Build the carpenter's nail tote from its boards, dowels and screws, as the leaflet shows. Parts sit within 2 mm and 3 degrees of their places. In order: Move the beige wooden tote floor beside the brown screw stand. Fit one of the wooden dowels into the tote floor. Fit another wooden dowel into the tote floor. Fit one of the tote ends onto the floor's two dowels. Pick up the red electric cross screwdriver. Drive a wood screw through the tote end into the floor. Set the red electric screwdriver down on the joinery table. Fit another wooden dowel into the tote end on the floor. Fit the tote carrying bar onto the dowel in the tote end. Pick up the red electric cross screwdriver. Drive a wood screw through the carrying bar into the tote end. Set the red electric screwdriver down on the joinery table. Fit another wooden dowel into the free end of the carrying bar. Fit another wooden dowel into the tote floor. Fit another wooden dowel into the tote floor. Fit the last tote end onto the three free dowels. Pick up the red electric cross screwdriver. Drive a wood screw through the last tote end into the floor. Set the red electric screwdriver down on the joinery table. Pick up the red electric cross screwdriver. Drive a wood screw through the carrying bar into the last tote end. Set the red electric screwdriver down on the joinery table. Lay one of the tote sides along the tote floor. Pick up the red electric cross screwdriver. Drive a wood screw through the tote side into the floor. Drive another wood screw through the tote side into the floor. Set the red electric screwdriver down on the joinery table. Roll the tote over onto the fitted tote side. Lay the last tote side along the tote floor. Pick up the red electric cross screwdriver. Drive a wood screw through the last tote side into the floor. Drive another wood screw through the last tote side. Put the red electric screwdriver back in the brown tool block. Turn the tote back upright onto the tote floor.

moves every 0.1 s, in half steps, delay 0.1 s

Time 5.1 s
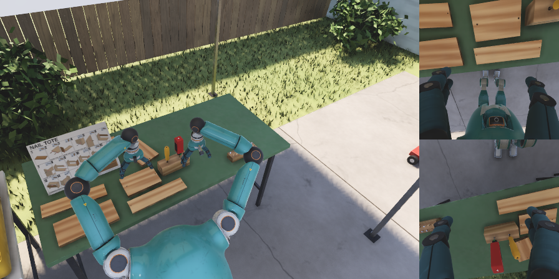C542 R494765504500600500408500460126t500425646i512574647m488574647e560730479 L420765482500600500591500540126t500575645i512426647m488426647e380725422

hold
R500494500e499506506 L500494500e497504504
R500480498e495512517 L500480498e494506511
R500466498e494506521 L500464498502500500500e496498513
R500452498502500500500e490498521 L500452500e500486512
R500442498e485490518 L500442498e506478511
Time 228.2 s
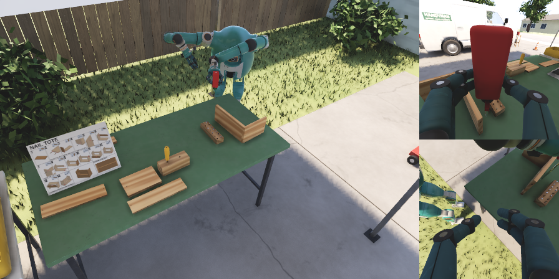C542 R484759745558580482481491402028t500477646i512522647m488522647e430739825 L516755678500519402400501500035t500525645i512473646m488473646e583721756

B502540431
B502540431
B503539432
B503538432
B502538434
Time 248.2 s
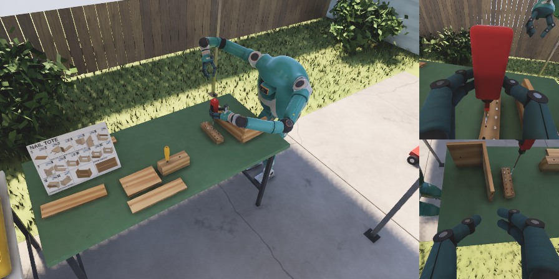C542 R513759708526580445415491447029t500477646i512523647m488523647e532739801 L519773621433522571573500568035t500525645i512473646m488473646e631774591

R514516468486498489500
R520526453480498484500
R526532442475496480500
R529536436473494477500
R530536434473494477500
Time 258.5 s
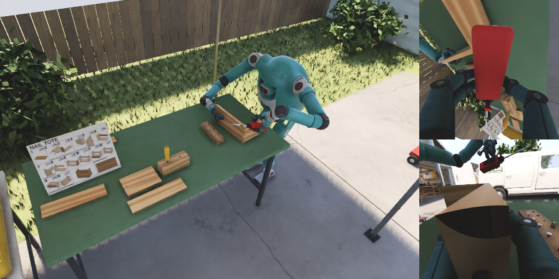C542 R539812656562500421421500438011t500484645i512512646m488512646e542806766 L584776587455582535503541409035t500526645i512474646m488474646e679754579

L536516482475528502500
L534518481477528502500
L534518481477530502500
L536518480477530502500e528484505
L536518482477530502500
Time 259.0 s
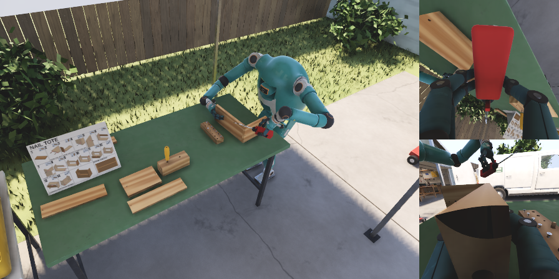C542 R539812656562500421421500438011t500484645i512512646m488512646e542806766 L593781581461588527477519405035t500526645i512474646m488474646e686751580

L536520482477530502500
L534520481477530502500
L534520481478530500500
L536520482480530499500
Rm500472485 L536518482480532497500
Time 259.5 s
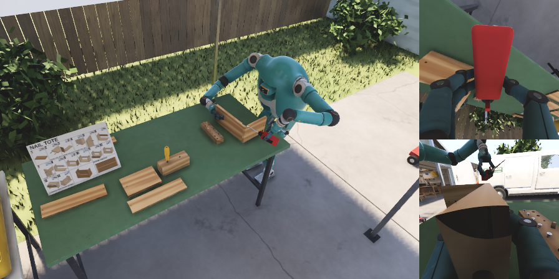C542 R539812656562500421421500438011t500484645i512512646m488512646e542806766 L603787576467593519450500413035t500526645i512474646m488474646e693748582

L536520482480532497500
L534520481480532499500
L534520481480532499500
L531518483480530499500
L529514485484524497500e519480509
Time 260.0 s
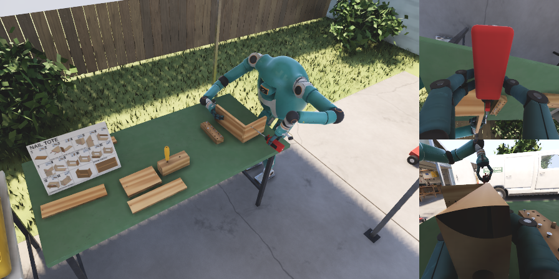C542 R539812656562500421421500438011t500484645i512512646m488512646e542806766 L612793571474596510427487433035t500526645i512474646m488474646e699745585

L518508491490514498500e511486506
Le506494503
hold
hold
hold
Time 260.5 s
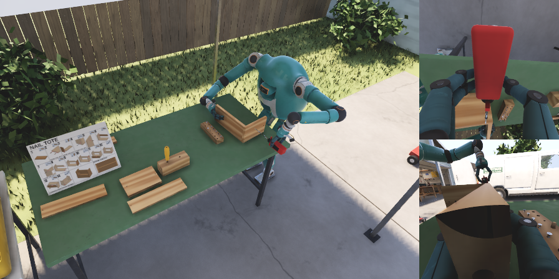C542 R539812656562500421421500438011t500484645i512512646m488512646e542805766 L614794570475597508423485439035t500526645i512474646m488474646e701743586

hold
L493510503
L489526504
L485538508
L481540507
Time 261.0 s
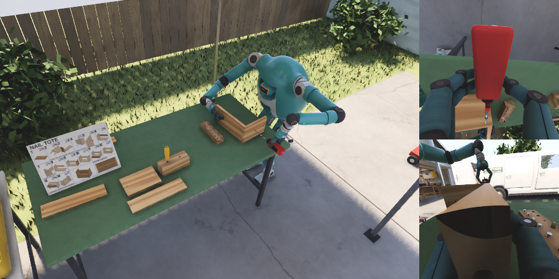C542 R539812656562500421421500438011t500484645i512512646m488512646e542805766 L612799571475597508423485439035t500526645i512474646m488474646e699747585

L481542507498500500500
L483542507
L482542509
L481540507498498498500
L485536506
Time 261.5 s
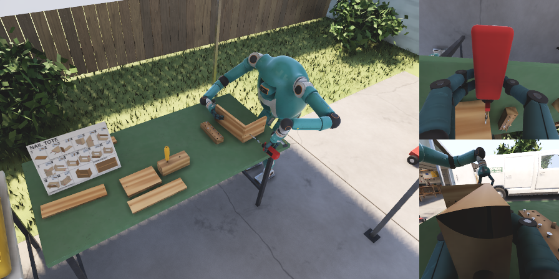C542 R539812656562500421421500438011t500484645i512512646m488512646e542805766 L607811573476597507423485438035t500526645i512474646m488474646e694757583

L487528506
L493516503
hold
Ri500469482
hold
hold
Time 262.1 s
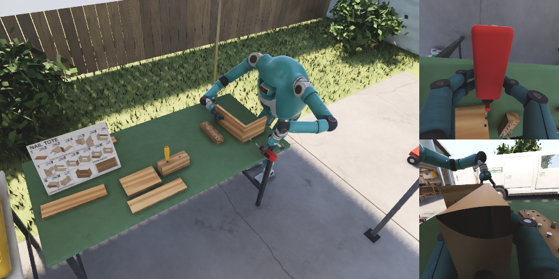C542 R539812656562500421421500438011t500484645i512512646m488512646e542805766 L605816573476597506423485438035t500526645i512474646m488474646e693760583

L495498505
L492498511
L489498514
L489498514
L492500511
L495500507
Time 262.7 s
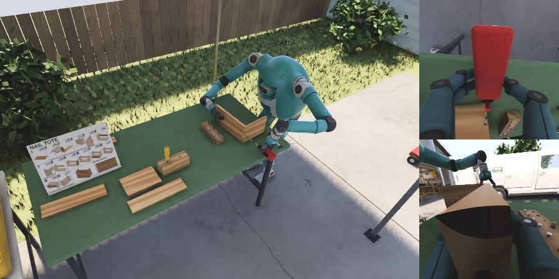C542 R539812656562500421421500438011t500484645i512512646m488512646e542805766 L603816576476597506423485438035t500526645i512474646m488474646e691762582

L497500506
L497498504
L497498504
L497498506
L495498505
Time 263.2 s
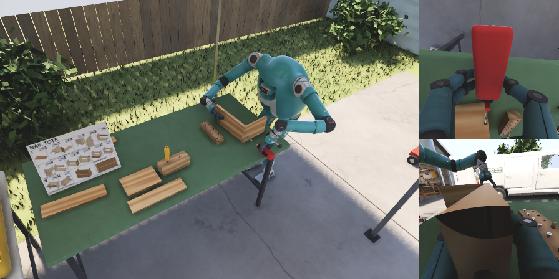C542 R539812656562500421421500438011t500484645i512512646m488512646e542805766 L602816577476597506423485438035t500526645i512474646m488474646e690762582

L495498503
hold
L500498502
hold
hold
L497498504t500462480
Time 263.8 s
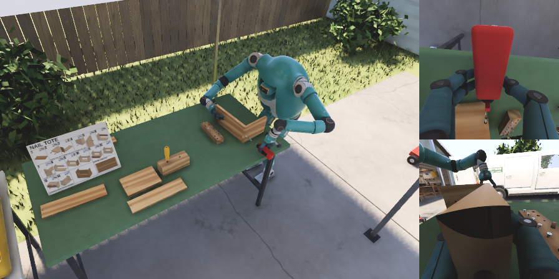C542 R539812656562500421421500438011t500484645i512512646m488512646e542805766 L601816578476597506423485438035t500526645i512474646m488474646e690763582

L495498507
L492498511
R500500498 L492498511
R503500496 L494498509
L495498505
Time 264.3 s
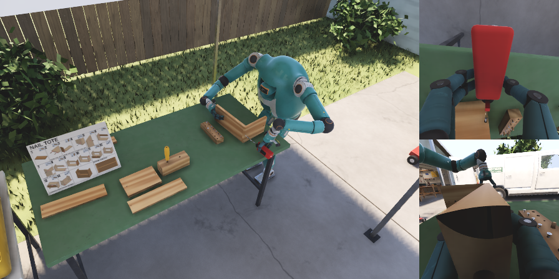C542 R539812656562500421421500438011t500484645i512512646m488512646e542805766 L600816580476597506423485438035t500526645i512474646m488474646e688764582

R505500495 L495498507
R507500493 L492498509
R508500491 L492498511
R510500490 L490496512
R512500488 L489496514502502502500
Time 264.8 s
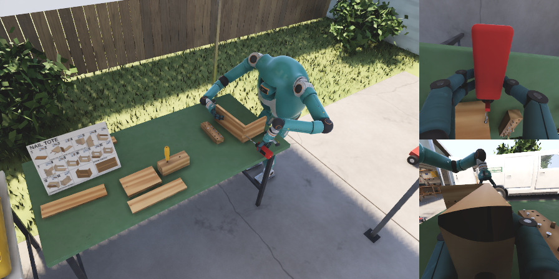C542 R539812656561500421421500439011t500484645i512512646m488513646e542805766 L600816580477597506423485438035t500526645i512474646m488474646e687764582

R513500486500498500500 L487496516
Rt500538475m500471484 L487498516t500460478i500533487m500533487
R515500486 L487498516
hold
L489496516
